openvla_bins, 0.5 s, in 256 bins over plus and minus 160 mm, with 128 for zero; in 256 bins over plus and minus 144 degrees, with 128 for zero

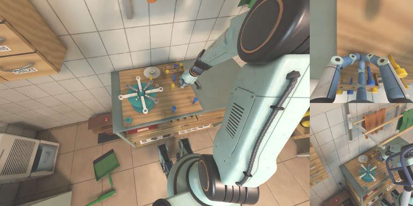R 194 -129 723, -17 30 94, -99 -5 -16, 6, tips 0 -13 146, 7 5 145, -10 6 147. Base. Camera 596, 0 -50 -87

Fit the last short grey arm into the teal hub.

142 151 115 128 128 128 0 128 128 128 128 128 128 128 127 127 128 128 128
